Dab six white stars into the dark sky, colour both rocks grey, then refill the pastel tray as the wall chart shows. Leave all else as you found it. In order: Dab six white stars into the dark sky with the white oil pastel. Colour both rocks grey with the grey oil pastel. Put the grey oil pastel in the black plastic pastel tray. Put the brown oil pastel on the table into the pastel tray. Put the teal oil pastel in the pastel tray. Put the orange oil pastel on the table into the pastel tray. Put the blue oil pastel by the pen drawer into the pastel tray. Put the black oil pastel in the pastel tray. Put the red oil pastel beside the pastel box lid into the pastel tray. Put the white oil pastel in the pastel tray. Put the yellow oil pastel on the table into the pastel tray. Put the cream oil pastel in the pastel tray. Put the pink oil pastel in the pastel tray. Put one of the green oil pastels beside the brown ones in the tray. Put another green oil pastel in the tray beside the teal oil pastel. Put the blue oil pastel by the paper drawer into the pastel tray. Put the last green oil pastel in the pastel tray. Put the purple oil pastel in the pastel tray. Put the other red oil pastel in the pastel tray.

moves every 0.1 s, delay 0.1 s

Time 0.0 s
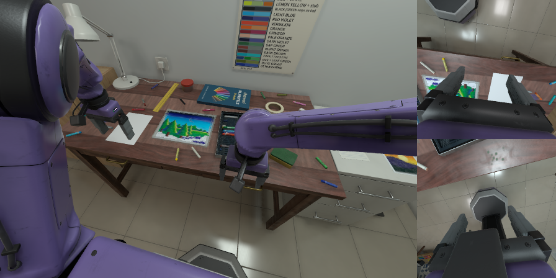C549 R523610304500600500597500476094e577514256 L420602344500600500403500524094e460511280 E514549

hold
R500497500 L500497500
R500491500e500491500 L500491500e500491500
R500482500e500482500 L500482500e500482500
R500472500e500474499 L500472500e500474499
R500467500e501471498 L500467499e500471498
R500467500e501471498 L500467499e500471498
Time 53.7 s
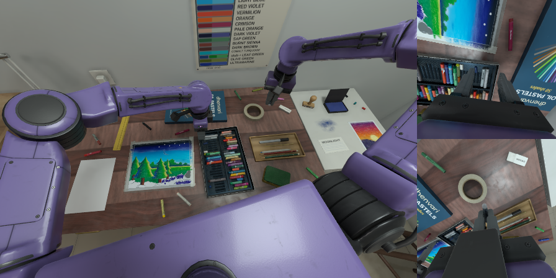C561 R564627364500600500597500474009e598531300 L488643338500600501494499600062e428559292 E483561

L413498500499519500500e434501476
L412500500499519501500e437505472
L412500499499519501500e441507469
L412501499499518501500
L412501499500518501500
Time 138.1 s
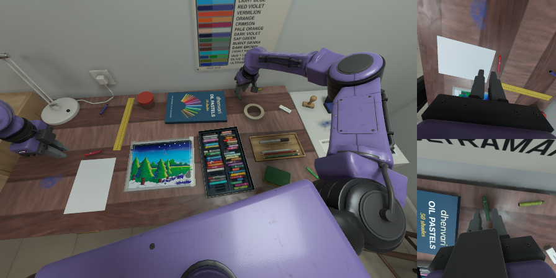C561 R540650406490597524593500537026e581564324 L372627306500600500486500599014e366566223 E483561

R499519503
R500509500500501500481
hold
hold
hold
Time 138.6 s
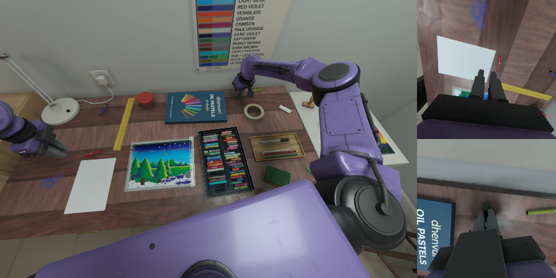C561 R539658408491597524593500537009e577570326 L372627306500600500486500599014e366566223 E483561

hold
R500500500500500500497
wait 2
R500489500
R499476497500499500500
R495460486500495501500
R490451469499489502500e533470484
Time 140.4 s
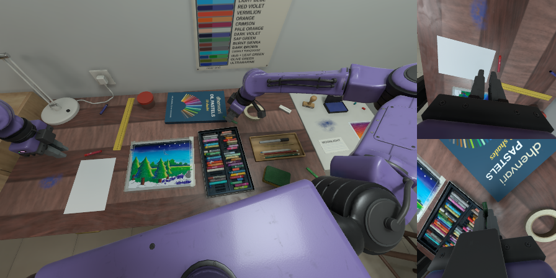C561 R521642351471596502548513587009e604559310 L372626306500600500486500599014e366566223 E483561

R475500410494469502500
R475500410493469502500
R476501410493469501500
R477502412493470500500e478497518
R481511423494474500500
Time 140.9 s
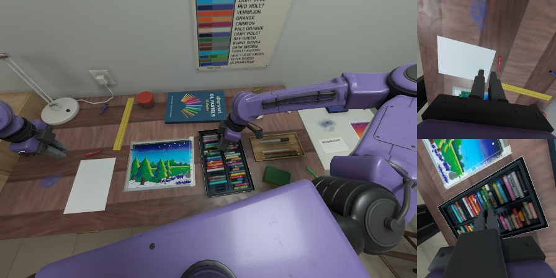C561 R511642316472595483509520597009e604559311 L372626306500600500486500599014e366566223 E483561

R485520437495479500500 L500500500
R490526459496486500500
R495526478
R498523491
R500520497
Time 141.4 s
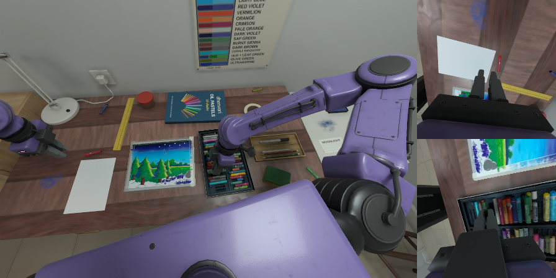C561 R506650296478593472487526596009e593560318 L372626306500600500486500599014e366566223 E483561

R500513499
hold
R500502500
hold
hold
hold
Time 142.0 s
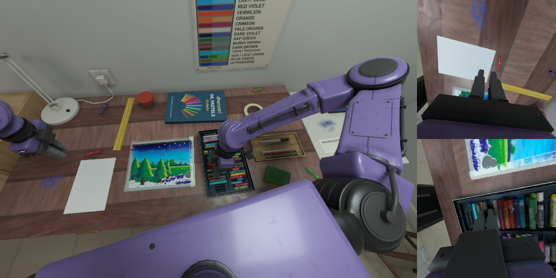C561 R506654296478593471486526596009e591563320 L372626306500600500486500599014e366566223 E483561

hold
R500500500500500500508
hold
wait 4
R500489501502500501500
R502477505505499500500e510490493
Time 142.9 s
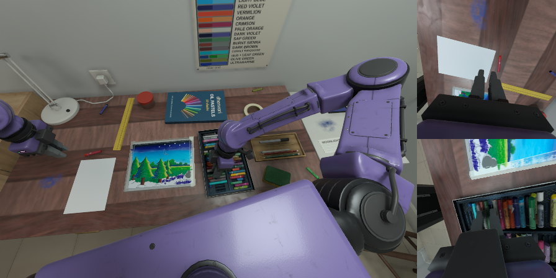C561 R506654296478593471486526596017e591563320 L372626306500600500486500599014e366566223 E483561

R510467521510497498500
R520465540513495495533
R530474559514493491500
R537485572512492489500
R541495579511491487500e509494492
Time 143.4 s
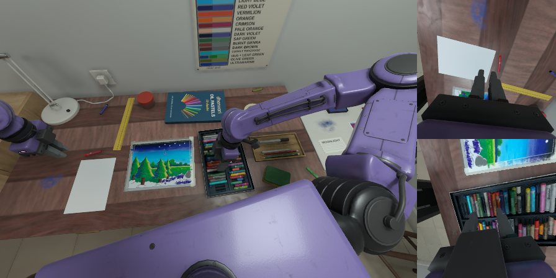C561 R509644303481596481484516597043e597557315 L372627307500600500486500599014e366566223 E483561

R543499582510491486500e502497497
R544500582510491485500e500499500
R544500582510492485500
R544500582511492486500
R544500583511492486500
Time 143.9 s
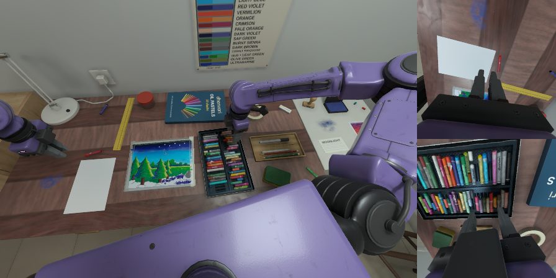C561 R525642334499600494474506596050e599555313 L372626306500600500486500599014e366566223 E483561

R544500584512492486500
R543500584512492486500e487504510
R543499584512493487500
R543498583512493487500
R543498583513494487500
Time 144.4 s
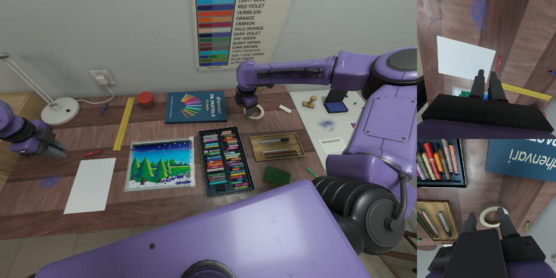C561 R543642369518598510463497593050e595556316 L372626306500600500486500599014e366566223 E483561

R542499582513494488500e480511513
R539498577513494489500e480514513
R535498568512495490500
R527498553509496492500
R519499538507497495500
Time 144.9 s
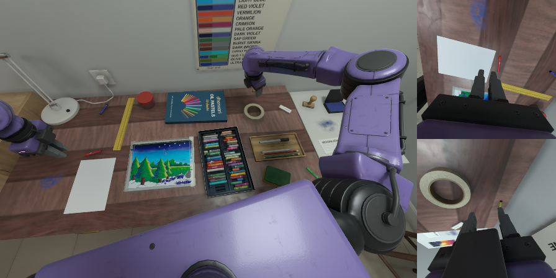C561 R559641400532591527455489589050e587560322 L372626306500600500486500599014e366566223 E483561

R510499522
R505500511503499498500
R502500504
hold
hold
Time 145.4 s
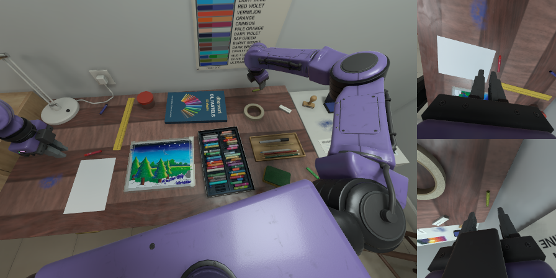C561 R564641410535588533453486587050e583562324 L372626306500600500486500599014e366566223 E483561

hold
hold
R504510506500500500475
R508520513
R511533517
R510539518
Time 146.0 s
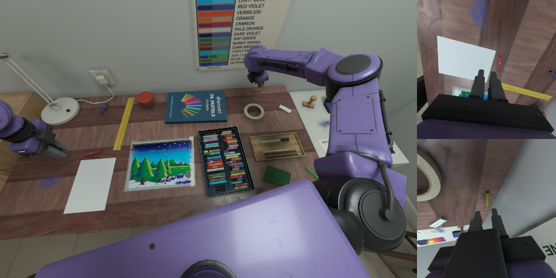C561 R565643411535587533453486587024e582563324 L372626307500600500486500599014e366566223 E483561

R507537512
R504529507
R501517502
R501508501501499500482
R500503500
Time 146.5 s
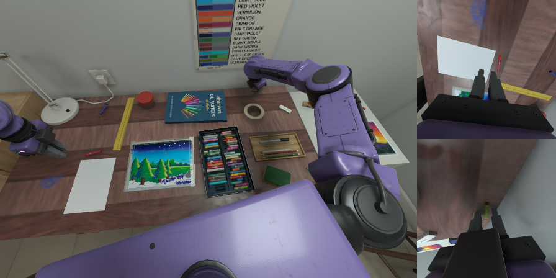C561 R568656416535587533453486587025e576572327 L372626306500600500486500599014e366566223 E483561

hold
hold
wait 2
R500492496e509496498
R501482490500501500500
R499467475500504500500
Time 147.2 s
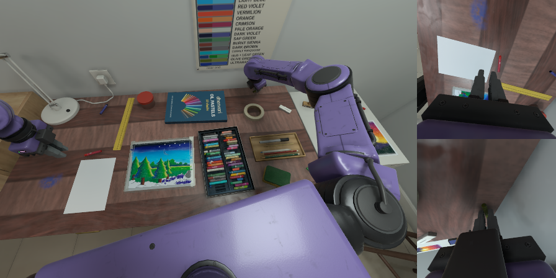C561 R568656416535587534452486587009e576572327 L372626307500600500486500599014e366566223 E483561

R496457457499508500500
R484460438498521500500
R471470426498534500500e507467492
R459483419497546500500
R452491417496552499500
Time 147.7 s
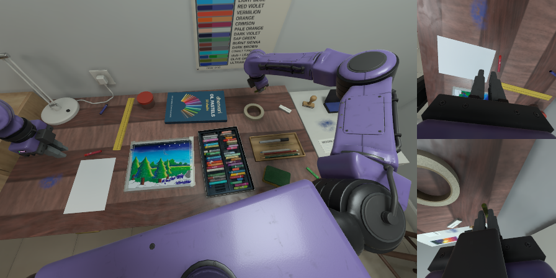C561 R564643399540588527468486594009e585559322 L372626307500600500486500599014e366566223 E483561

R448495417496556499500
R446497416495557499500e462479506
R444497415495558500500e466482504
R443498415495558501500e472483501
R441498416496558501500e478483499
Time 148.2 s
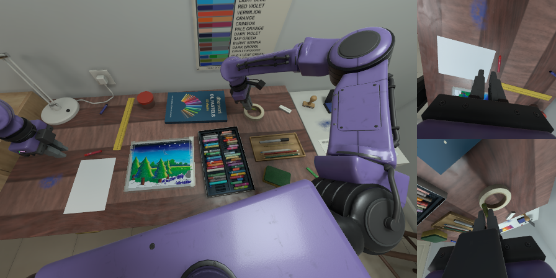C561 R544641367546588491538490592009e574550324 L372626307500600500486500599014e366566223 E483561

R440498417496558502500e485483497
R439497418497558502500e493484495
R438497419497558503500e499484494
R437497420498558503500e503484492
R437497421498558503500e504483492
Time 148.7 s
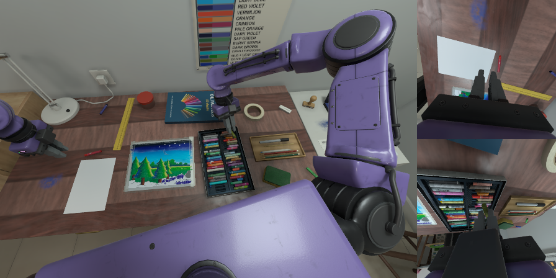C561 R521640335523589460592494539009e568543323 L372626306500600500486500599014e366566223 E483561

R437497422499558504500
R438497425499558504500
R442497430500554504500
R448498438500549503500
R459498452500539503500
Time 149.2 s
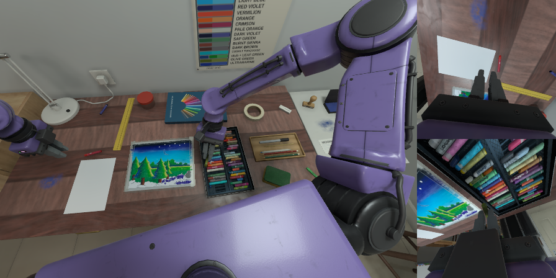C561 R496639305486589457593498464009e566535319 L372627306500600500486500599014e366566223 E483561

R471498466500528502500
R484499481500517502500
hold
R498500497
hold
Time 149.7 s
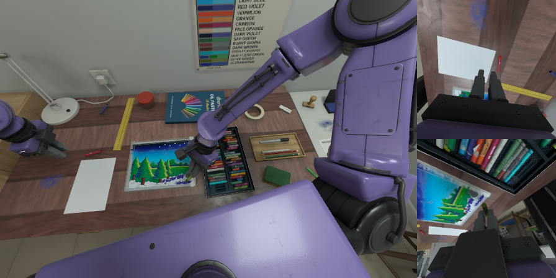C561 R485639292469589466574500432009e557527314 L372627307500600500486500599014e366566223 E483561

hold
hold
B500500493
B500500480
L501500501 B500500463
B500500449
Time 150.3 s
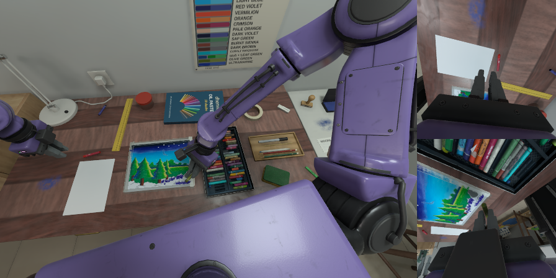C561 R485639291468588466573500432009e558526314 L372627307500600500486500599014e366566224 E483561

L502499502 B500500437
B500500429
R501500500 L501499501 B500500423
B500500421
B500500422
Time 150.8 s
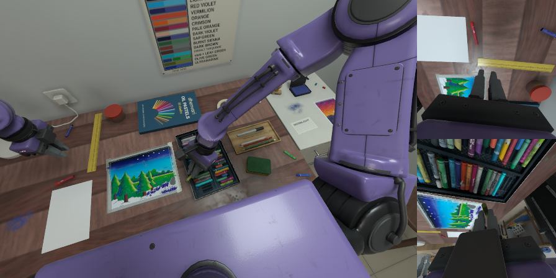C561 R485639291468588466573500432009e557527314 L372627307500600500486500599014e366566223 E483561

L501500500 B500500428
B500500436
B500500446
L499500499 B500500459
L499500499 B500500474
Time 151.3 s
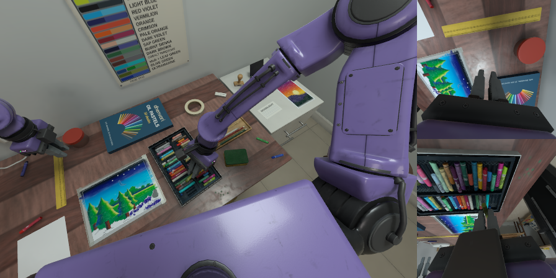C561 R485639291468588466573500432009e557527314 L372626307500600500486500599014e366566223 E483561

L499500498
R499500499 L498500498
hold
L499500499
hold
